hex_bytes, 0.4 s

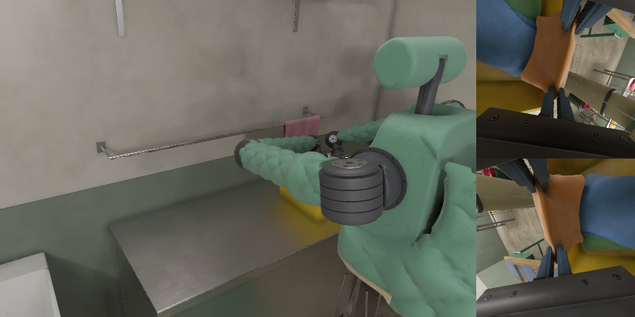R 529 772 1530, 20 83 -52, -39 56 73, 8. L 430 772 1477, 33 83 -45, 39 -55 -73, 8. Base. Camera 948, 1 40 92, 100 -3 0

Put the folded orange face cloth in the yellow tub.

7FB8BE8628A3814800F347FC7458667617FC7EAF2D800800800
